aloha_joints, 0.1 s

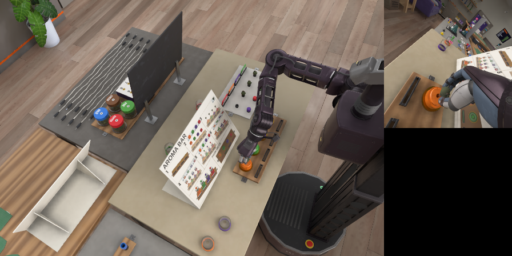R joints 92 13 -108 115 57 -45 47, 371 138 79, -1 0 -100, 34 94 0, 20, tips 13 23 104, 20 55 106, 5 56 105, -9 35 47, -18 35 43. Torso joints 663. Base. Camera 281 711 1201, 28 -47 -83, -91 -41 -8
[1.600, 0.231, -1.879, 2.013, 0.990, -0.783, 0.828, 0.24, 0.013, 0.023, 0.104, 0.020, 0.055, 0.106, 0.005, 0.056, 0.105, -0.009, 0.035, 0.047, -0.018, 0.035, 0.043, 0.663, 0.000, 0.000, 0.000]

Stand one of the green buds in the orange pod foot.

[1.595, 0.233, -1.878, 2.015, 0.980, -0.783, 0.831, 0.06, 0.014, 0.032, 0.102, 0.019, 0.050, 0.104, 0.005, 0.051, 0.103, -0.009, 0.035, 0.047, -0.018, 0.035, 0.043, 0.663, 0.000, 0.000, 0.000]
